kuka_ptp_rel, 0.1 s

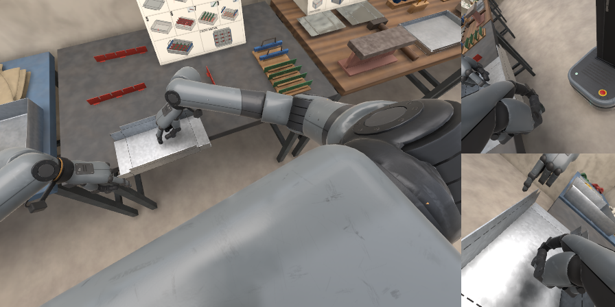R joints 33 30 -47 88 65 -63 -40, 532 -45 816, -1 -8 -100, 13 99 -8, 0, tips 35 77 94, 29 110 120, 6 40 65, -13 38 60. L joints 34 71 -60 115 85 -57 -52, 436 225 847, 1 24 -97, 9 97 24, 0, tips 35 -77 94, 30 -110 121, 6 -41 64, -13 -37 59. Torso joints 726. Base. Camera 98 -30 1458, 36 -21 -91, -50 -87 0

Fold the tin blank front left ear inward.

R: PTP_REL {A1 0.02, A2 -0.02, A3 0.02, A4 -0.09, A5 0.06, A6 0.01, A7 -0.07}
L: PTP_REL {A1 0.03, A2 -0.07, A3 0.00, A4 -0.06, A5 -0.01, A6 -0.05, A7 0.01}
